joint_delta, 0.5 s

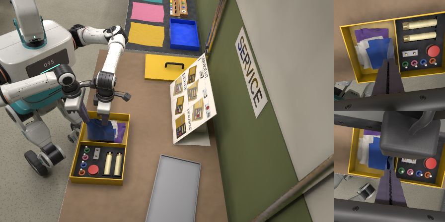R joints 120 24 -94 96 -68 86 -151, 450 -42 187, 14 13 -98, 67 -74 0, 2. L joints 118 5 -106 61 -55 93 95, 509 11 174, -5 -5 -100, 67 -75 0, 2. Torso joints 238. Base. Camera 1079 -418 1131, -34 54 -77, 75 65 13

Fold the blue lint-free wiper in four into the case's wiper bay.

R528466527480529528526499 L537545514552515524516498 B500500500
